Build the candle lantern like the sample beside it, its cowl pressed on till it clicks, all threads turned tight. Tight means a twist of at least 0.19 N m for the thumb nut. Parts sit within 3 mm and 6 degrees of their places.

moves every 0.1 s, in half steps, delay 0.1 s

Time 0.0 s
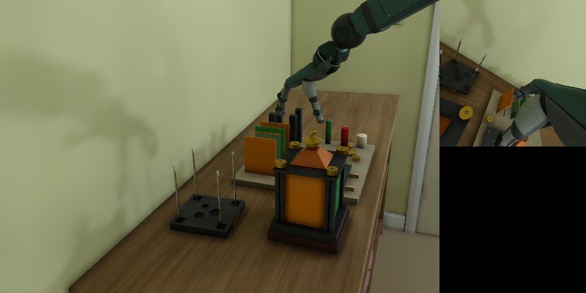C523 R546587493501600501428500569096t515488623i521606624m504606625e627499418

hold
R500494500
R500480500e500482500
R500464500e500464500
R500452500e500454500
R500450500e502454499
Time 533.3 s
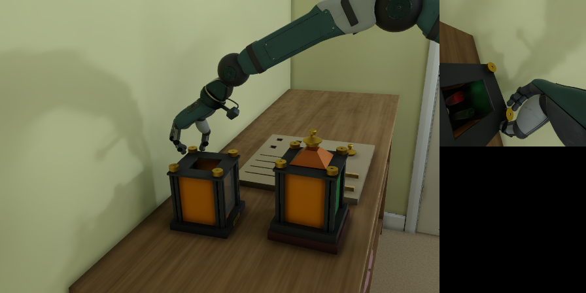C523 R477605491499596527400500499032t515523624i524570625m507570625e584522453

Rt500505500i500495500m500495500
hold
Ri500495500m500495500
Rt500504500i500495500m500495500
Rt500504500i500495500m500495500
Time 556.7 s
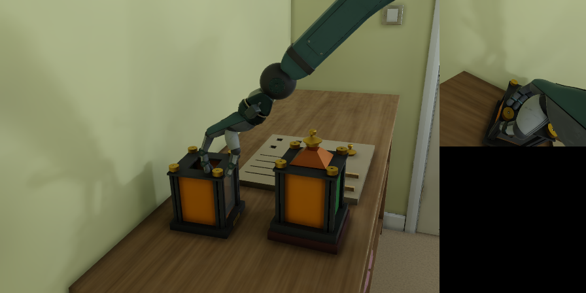C523 R494605457485596477416500554036t515523624i524571625m507575625e595500441

R499482498m500500501
R500472500m500496500
R501466504t500496501i500504500m500498500
R511468524503502498500
R522474549505502496500t500497500i500503500
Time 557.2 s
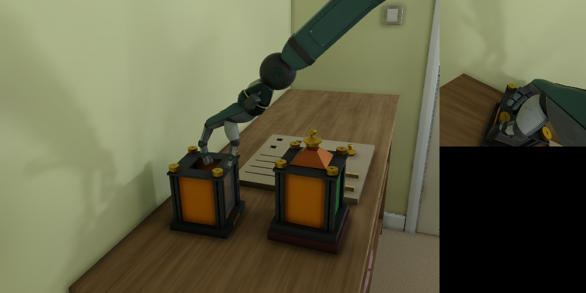C523 R495598459485596478416500554038t515520625i524574625m507574626e598497442

R535486572506504495500
R541500587508506494500
R543506593508506494500
R543506596508506494500
R543506596508506494500
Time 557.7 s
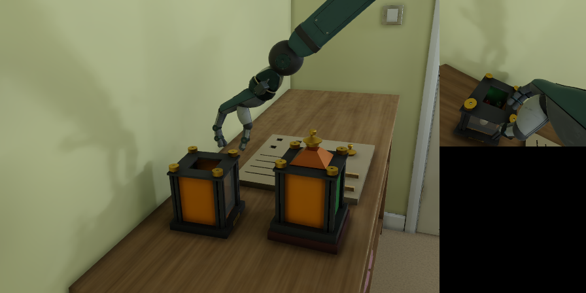C523 R505597480489598484418500558040t515519624i524574625m507574626e603495449

R544506594508506494500
R546508596508506494500
R546508596508506494500
R544506597508506494500
R544506597508506494500
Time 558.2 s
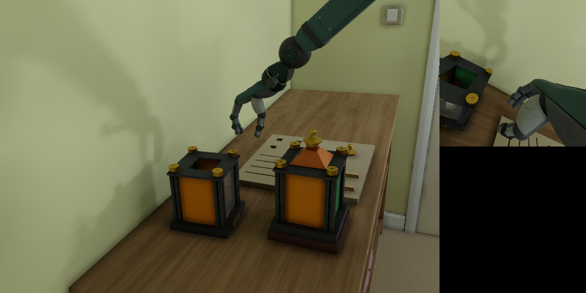C523 R516599505494599492422500562040t515519624i524574625m507574626e606496458

R546508596508504494500
R544508594508504494500
R543506593508504494500
R541506587508504494500
R533510566
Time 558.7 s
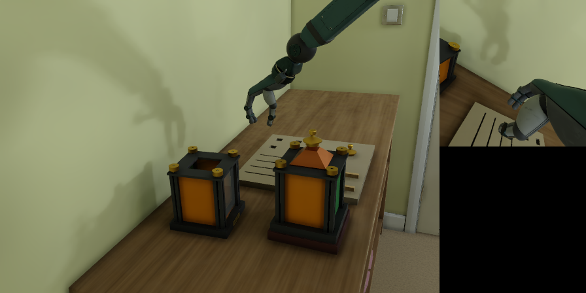C523 R527601529499600498424500565040t515519624i524574625m507574626e609499468

R523512543503502498500
R511508522
R504502509502500499500
hold
hold
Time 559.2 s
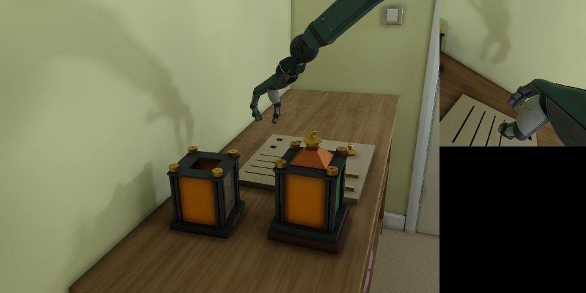C523 R530603535500600500425500566040t515519624i524574625m507574626e609501470

hold
B494500504
B485500511
B473500519
B462499527
B453499534
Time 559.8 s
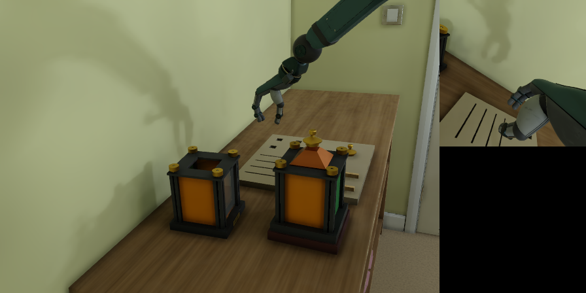C523 R533603533500600500422500563040t515519624i524574625m507574626e617501471

R502500499 B445498540
R502500499 B439498543
B434497547
R500498500500500500500 B432497548
B431497548
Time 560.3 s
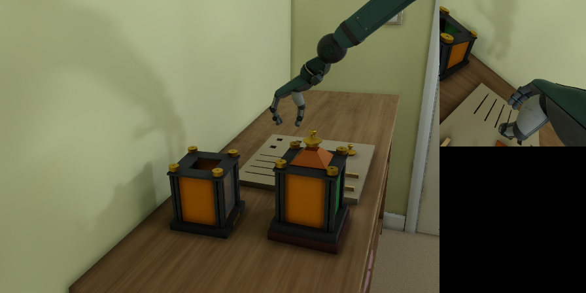C523 R547603523500600500413500550040t515519624i524574625m507574626e640501476

B432497546
B435497545
R500500500 B441497542
B448498536
B456498529
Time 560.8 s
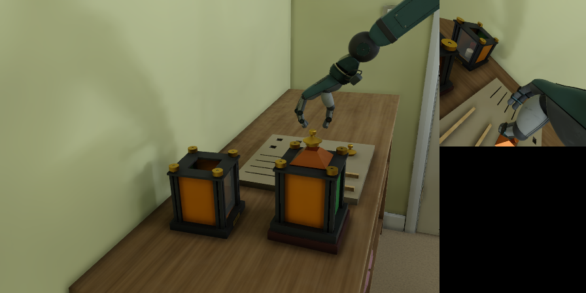C523 R564603516500600500406500535040t515519624i524574625m507574626e663501484

B466499523
R500500500 B477499516
R498502501 B488499507
hold
hold
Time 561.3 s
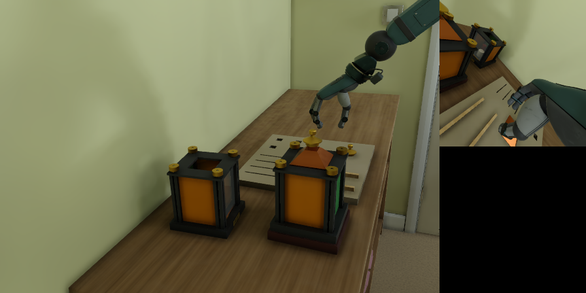C523 R572603515500600500404500529040t515519624i524574625m507574626e671501489

hold
hold
hold
R497500515500502500500 B500500500
R494506535500506500500
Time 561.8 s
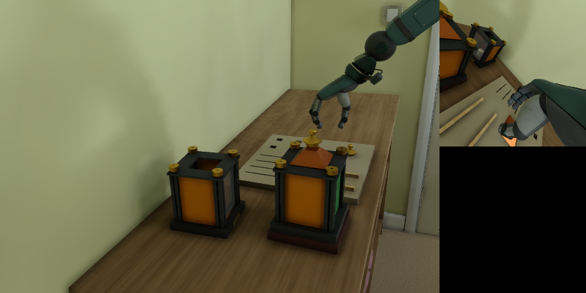C523 R571603515500600500404500529040t515519624i524574625m507574626e670502489

R489524558500508500500
R487542573500510500500
R483550581500512500500
R485552582500512500500
R488552580501512502500
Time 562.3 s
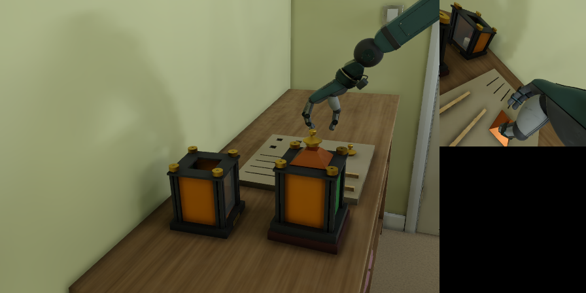C523 R568611532501600500407501537040t515519624i524574625m507574626e665513498

R490550573501510502500
R492546549501506502500
R497538525501504502500
R499522508
hold
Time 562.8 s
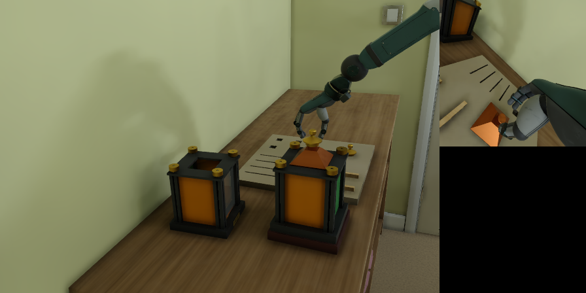C523 R566623545500600500410500543040t515519624i524574625m507574626e661525504

hold
hold
hold
R501518502
R500534503
R500540503
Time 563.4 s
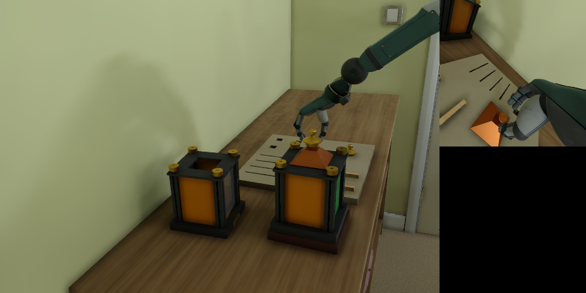C523 R566626545500600500410500543040t515519624i524574625m507574626e660527504

R500530500
R502518499
hold
hold
Rt500506500i500494500m500493500
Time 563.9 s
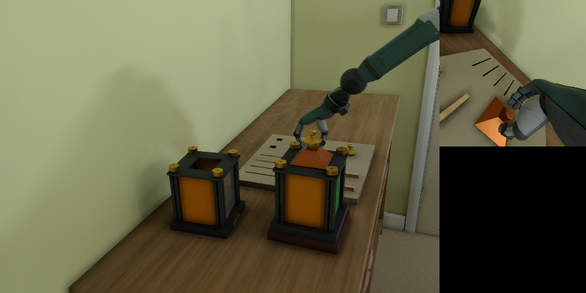C523 R566631546500600500410500543040t515519624i524574625m507574626e660530505

Rt500512500i500488500m500487500
Rt500512500i500488500m500487500
Rt500511500i500487500m500488500
Rt500509500i500494500m500494500
Rt500499500i500498500m499498499
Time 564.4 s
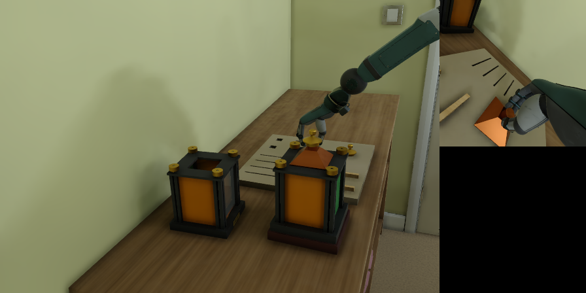C523 R566631546500600500410500543016t515530625i524561626m507561627e660530505

Rt501506497i499497498m499496497
Rt502512495i499494497m499493496
Rt502516494i499493497m500492496
hold
Rt501515496i498492498
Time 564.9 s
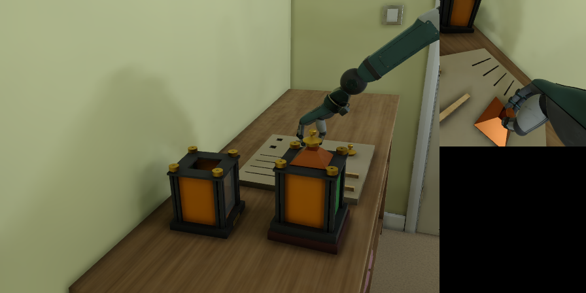C523 R566631546500600500410500543014t515531624i524560625m507560625e660530505

Rm499492497
hold
R500498500
R500486500
R500472500
R500458500
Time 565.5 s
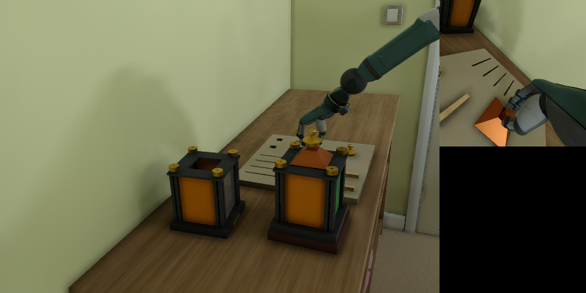C523 R565630546500600500410500543014t515531624i524560626m506560625e660528504

R502456499
R500470500
R500488500
hold
hold
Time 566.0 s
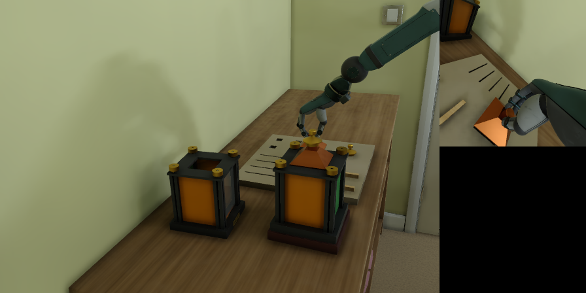C523 R566623546500600500410500543014t515531624i524560626m506560625e661524504

hold
B502500499
B510500496
B521500491
B532500486
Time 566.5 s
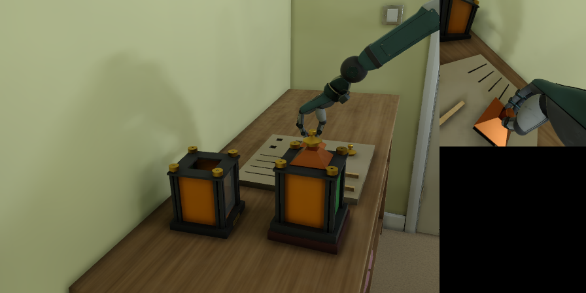C523 R564623545500600500410500545014t515531624i524560626m506560625e659524502

B542499482
B551499479
R501500502 B558499476
B564499474
B568498470
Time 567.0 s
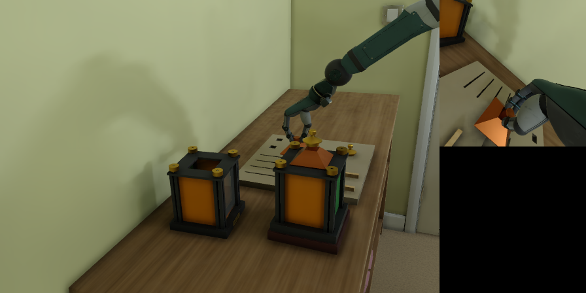C523 R550623541500600500414500552014t515531624i524560626m506560625e641524490

B569498470
B569498471
B567498472
B563498472
B557499476
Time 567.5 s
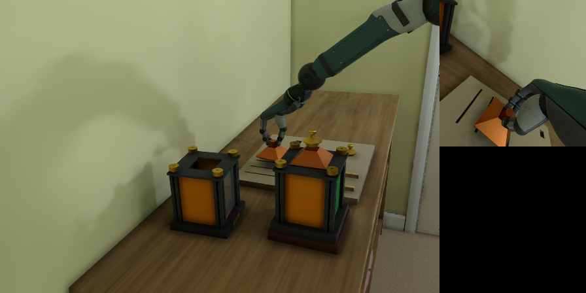C523 R531623537500600500421500561014t515531624i524560626m506560625e617524477

R501498502 B551499479
B542499482
R500498500 B532499485
B521500492
B510500497
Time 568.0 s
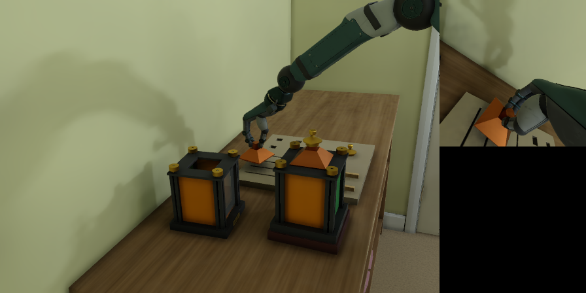C523 R520623536500600500424500565014t515531624i524560626m506560625e602524471

hold
hold
hold
hold
R499474498t500515495i499492497m500493497 B500500500
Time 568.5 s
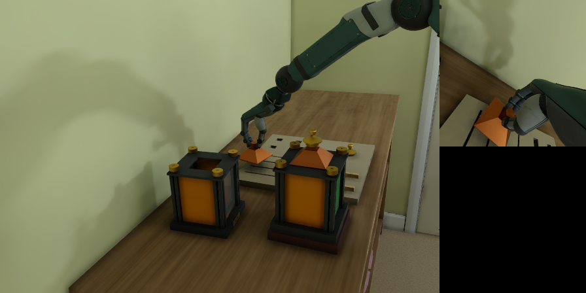C523 R520623536500600500424500565014t515531624i524560626m506560625e601524470

R500446497
R497424492500498500500
R493420485
R485420474500496500500
R478424461500494500500
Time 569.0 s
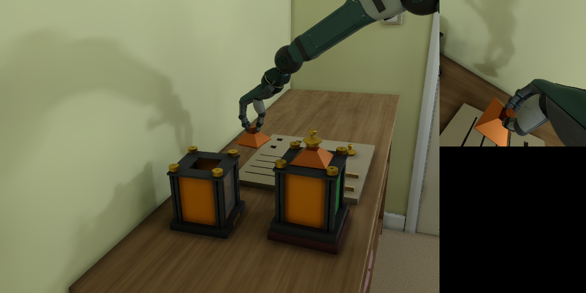C523 R518605533500600500423500564014t513531624i524560625m506560625e604514466

R469432446500490500500
R462444431499488498500
R454458420497486500500
R450470412498486501500
R448480409498486501500
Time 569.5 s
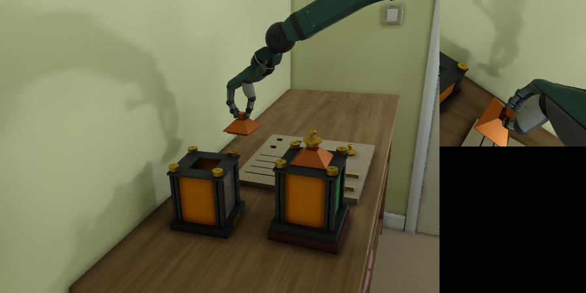C523 R508592515500600500417500555014t513531624i524560625m506560625e603507457

R448484409498484501500t503515495
R447488407500484500500
R447488407498484501500
R447486407498486501500
R447486407498486501500
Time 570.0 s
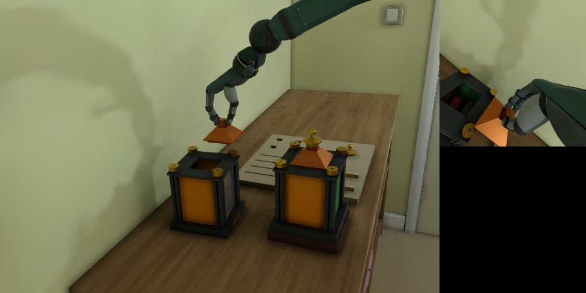C523 R495588491499600499410500543014t514531624i524560625m506560625e599506447

R449490410500486500500
R454496417500486500500
R469514443500490500500
R484528469
R494522489
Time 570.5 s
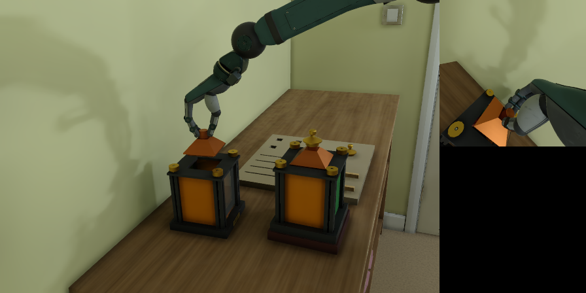C523 R485590474499600499406500534014t514531624i524560625m506560625e594510442

hold
hold
hold
R500500500
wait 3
R500500500
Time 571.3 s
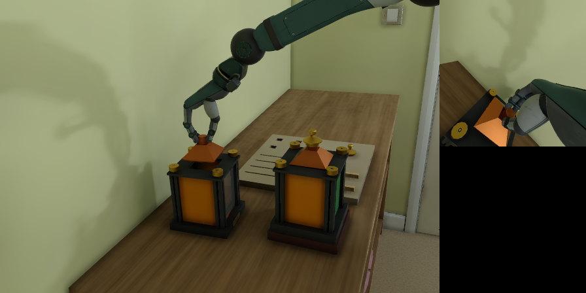C523 R485591474499600498406500534014t514531624i524560625m506560625e593510441

R501504502498502501500
R501508502498504501500
R501510502498504501500
R501510502498504501500
R501510502498504501500
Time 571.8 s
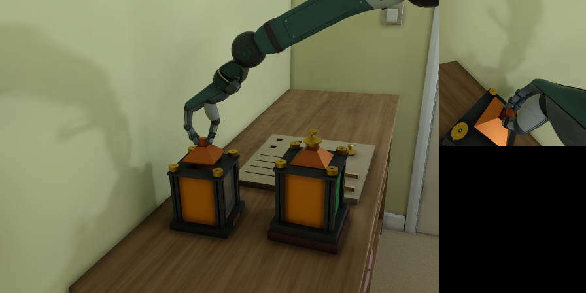C523 R485593474498600497407499537014t514531624i524560625m506560625e593510442

R501510502
R501510502
R501510502500502500500
R500508500
R500508500
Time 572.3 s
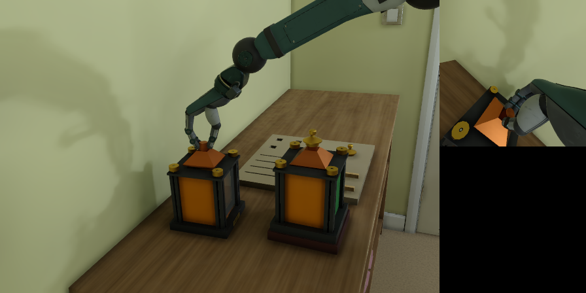C523 R485596474498600496408499538014t514531624i524560625m506560625e593511442

R500508500500500500500
R500508500
hold
hold
Ri498491497
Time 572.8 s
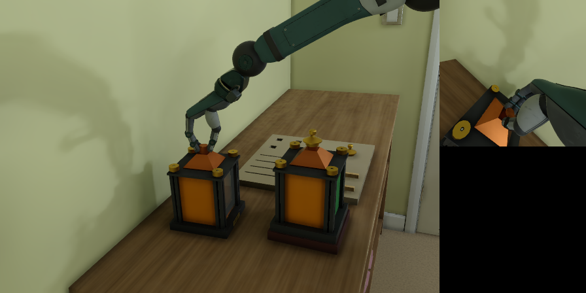C523 R485597474498600496407499538015t514530624i524560626m506560626e592512442

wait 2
Rt501508498i499496499m500497499
Rt500501500i501500500m500499500
Rt500498500i500502500m500502500
Rt500496500i500504500m500504500
Rt500492500i500510500m500511500
Rt500492500i500509500m500510500
Rt501496500m500506500
Rt501500500i499502500
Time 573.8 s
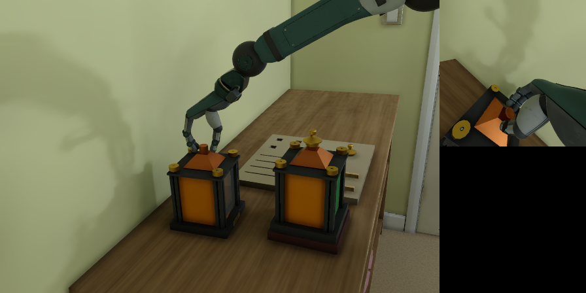C523 R485597474498600496408499538034t514522624i524571626m506571626e592512442

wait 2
R500490500
R500478500
R500468500
R504466502t500499500i500501500m500501500
R525472516500504500500
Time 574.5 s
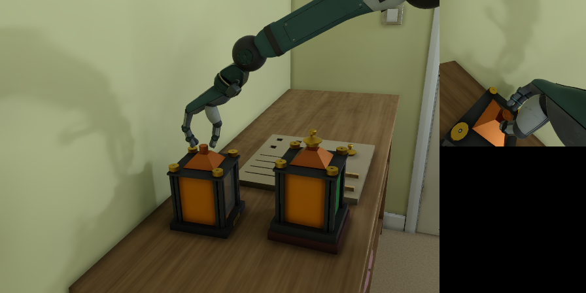C523 R485593474497600496408499538032t515523624i523571626m506571626e594510442

R549482531500506500500
R572500545500510500500
R586518553502512499500
R590528559500514497500
R592530561500514497500
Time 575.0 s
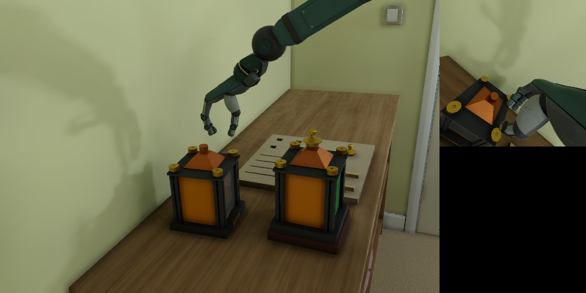C523 R501592484497600497411499545034t515523624i523572626m507572626e603499445

R592530561502514499500
R592530561502514499500
R592528561500516497500
R593528562500516497500
R593528562502516499500
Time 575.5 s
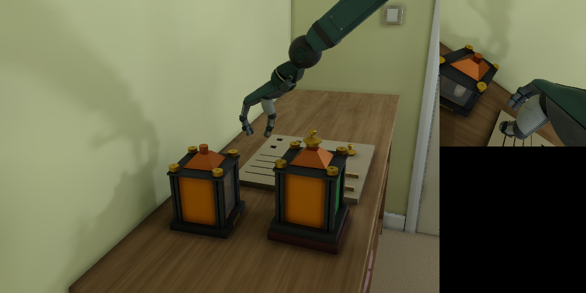C523 R525600500498600498418500557034t515523624i523572626m507572626e612494451

R593530562502518499500
R593530562500518497500
R592528561500518497500
R595528561502518499500
R595528561502520499500
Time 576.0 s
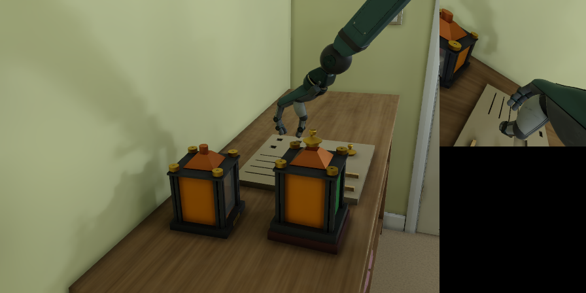C523 R548607516498600499428500569034t515523624i523572626m507572626e620493458

R593530562500520497500
R593530562500520497500
R593528562502520499500
R595528561502520499500
R595528561502520499500
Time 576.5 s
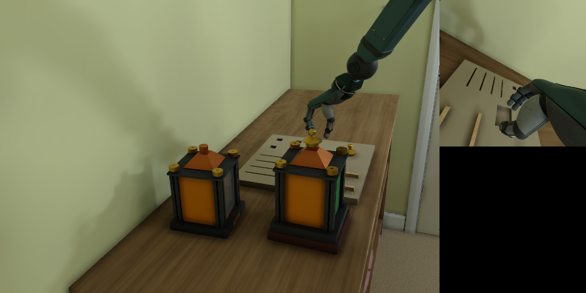C523 R572615532499600500442500581034t515523624i523572626m507572626e627495467

R595530561500520497500
R593528560500520497500
R587530554502518499500
R562532541502512499500
R535534523502508499500
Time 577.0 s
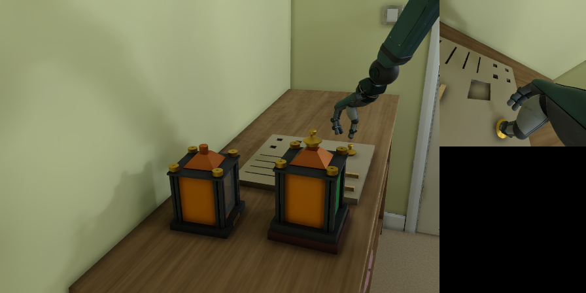C523 R595623546500600500457500590034t515523624i523572626m507572626e634500476

R517524509
hold
R503500500500500500500
hold
hold
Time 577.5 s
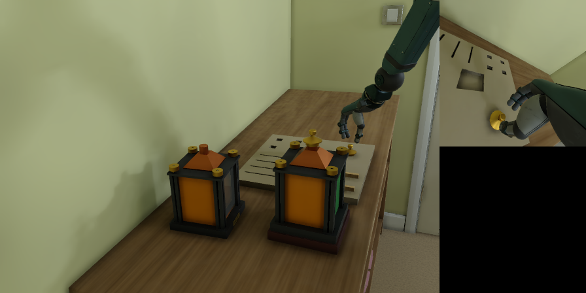C523 R598627548500600500459500591034t515523624i523572626m507572626e634502478

R498514501
R498528501
R500534500
R500526500
R502516499
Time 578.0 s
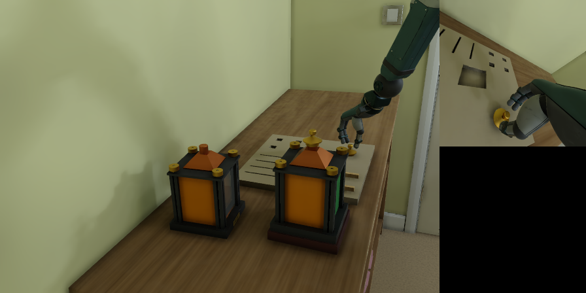C523 R598633548500600500459500591034t515523624i523572626m507572626e633506481

hold
hold
Rt500504501i500494500m500494500
hold
Rt500505500i500494500m500494500
Rt500506500i500494500m500494500
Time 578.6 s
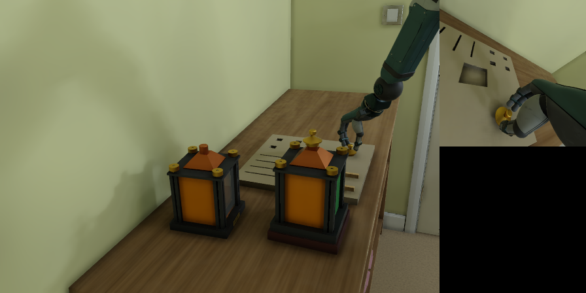C523 R598634548500600500459500591026t515526625i524567626m507567626e632506481

Rt500506500i500494500m500494500
Rt500505500i500494500m500494500
Rt500506500i500494500m500494500
Rt500506500i500494500m500494500
Rt500506500i500494500m500494500
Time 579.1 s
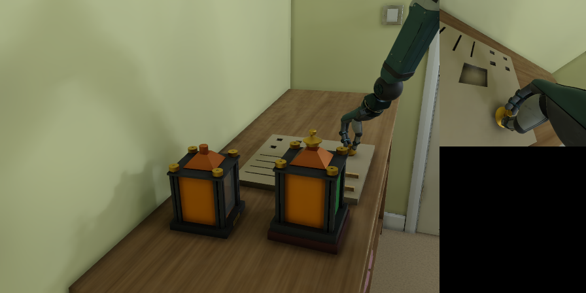C523 R598634548500600500459500591010t515533625i524559626m507558626e632506481

Rt500503499i500498499m500498499
R500500500t501509497i499496498m500497498
Rt501514495i499495497m499495496
Rt501515495i499493498m499494497
Ri498492497m499493496
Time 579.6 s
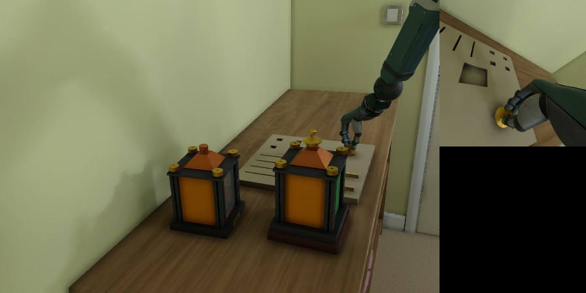C523 R598634548500600500459500591006t515535625i524557626m506556625e632506481

Rm500493497
hold
hold
R500488500
R496476498500498500500
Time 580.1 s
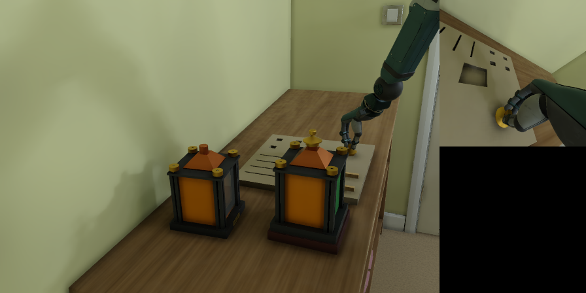C523 R598633548500600500459500591006t515536624i524557626m507556625e633506481

R482464489500494500500
R463460475500490500500
R440460460500486500500
R424462450500482500500
R416464446500480500500
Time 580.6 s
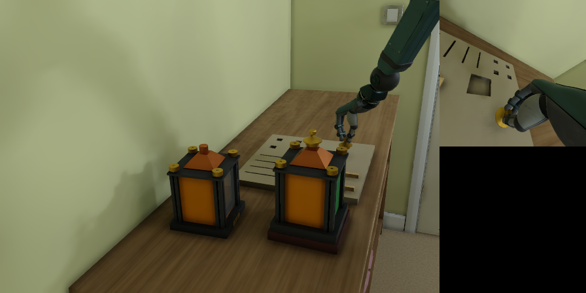C523 R588624542500600500451500587006t515536624i524557626m507556625e630499473

R414464443500480500500
R414464443498480501500
R411464442498480501500
R411464442498480501500
R411464442500480500500
